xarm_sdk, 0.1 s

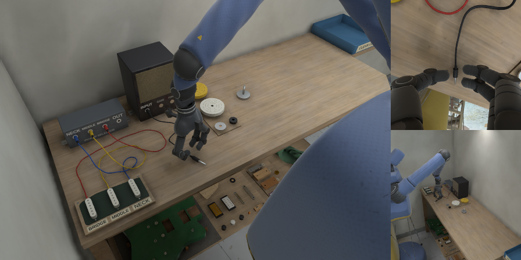R 519 181 40, -9 -5 -99, 53 -85 -1, 24, tips 0 -24 159, 15 22 160, -15 23 160. Base. Camera -107 420 821, 65 -26 -71, -37 -93 0
arm.set_servo_cartesian([519.2, 181.3, 39.9, -179.5, 6.1, 31.8])
arm.set_gripper_position(136)
arm.move_thumb(0.0, -24.3, 158.5)
arm.move_index(15.2, 22.4, 160.1)
arm.move_middle(-15.2, 22.7, 160.2)
base.move(0.0, 0.0, 0.0)

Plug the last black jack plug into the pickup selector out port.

arm.set_servo_cartesian([519.5, 181.9, 33.2, -179.6, 5.4, 32.3])
arm.set_gripper_position(137)
arm.move_index(15.2, 22.9, 160.0)
arm.move_middle(-15.2, 23.0, 160.1)
